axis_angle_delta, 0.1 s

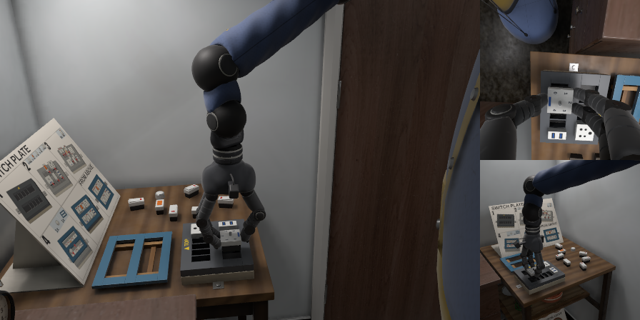R 559 -280 89, 1 0 -100, 85 53 1, 39, tips 0 -32 176, 15 30 178, -15 30 178. Base. Camera 194 372 567, 42 -82 -38, -89 -45 -3

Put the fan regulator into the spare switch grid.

position: -0.1 -0.1 -0.5; rotation: 0.02 0.74 -0.67 0.7; gripper: 2.4; thumb: 0.0 1.2 -0.3; index: 0.0 -1.0 -0.2; middle: 0.0 -1.0 -0.2
base: 0.0 0.0 0.0
